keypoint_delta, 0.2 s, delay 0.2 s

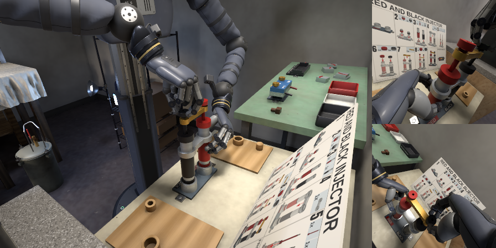R -20 216 475, 0 100 0, 96 0 -28, 18, tips 14 31 123, 25 63 125, 6 64 124, -10 43 56, -22 42 51. L 35 369 546, -67 57 -47, -57 1 82, 30, tips 15 -26 124, 24 -70 125, 5 -71 125, -10 -43 56, -22 -42 51. Base. Camera 475, -3 47 88, 100 6 0

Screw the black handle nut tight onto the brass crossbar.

R502504500527500511473500490t505530487i496483494m500486494r500500499l501499500 L501504501508499487491500512t501465486i498519494m500517494r500501500l500500500
